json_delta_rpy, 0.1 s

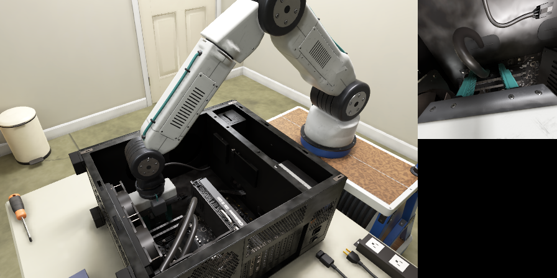R 860 -97 64, 0 8 -100, -100 8 1, 50. Camera 1044 390 721, -47 -65 -60, -81 59 -1

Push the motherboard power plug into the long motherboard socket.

{"arm": {"position": {"x": -0.8, "y": 0.4, "z": -2.7}, "grip": 0.36}}
